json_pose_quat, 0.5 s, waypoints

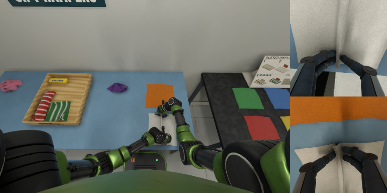R 469 -137 15, 0 -1 -100, -2 -100 1, 15, tips 0 -15 143, 12 17 145, -12 16 145. L 258 -132 14, 0 2 -100, -2 -100 -2, 10, tips 0 13 142, 12 -15 144, -12 -14 144. Base. Head 0 60. Camera 98 -1 990, 50 0 -87, 0 -100 0
{"right": {"position": [0.469, -0.137, 0.015], "rotation": [0.007, 1.000, -0.010, 0.002], "gripper": 0.015, "thumb": [0.000, -0.015, 0.143], "index": [0.012, 0.017, 0.145], "middle": [-0.012, 0.016, 0.145]}, "left": {"position": [0.258, -0.132, 0.014], "rotation": [0.008, -1.000, 0.009, 0.000], "gripper": 0.010, "thumb": [0.000, 0.013, 0.142], "index": [0.012, -0.015, 0.144], "middle": [-0.012, -0.014, 0.144]}, "base": [0.000, 0.000, 0.000], "head": [-0.001, 1.052]}

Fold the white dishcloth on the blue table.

{"right": {"position": [0.469, -0.138, 0.014], "rotation": [0.007, 1.000, -0.010, 0.001], "gripper": 0.037, "thumb": [0.000, -0.028, 0.146], "index": [0.012, 0.026, 0.146], "middle": [-0.012, 0.026, 0.146]}, "left": {"position": [0.258, -0.132, 0.013], "rotation": [0.008, -1.000, 0.009, 0.001], "gripper": 0.038, "thumb": [0.000, 0.029, 0.146], "index": [0.012, -0.027, 0.147], "middle": [-0.012, -0.026, 0.146]}, "head": [-0.002, 1.051]}
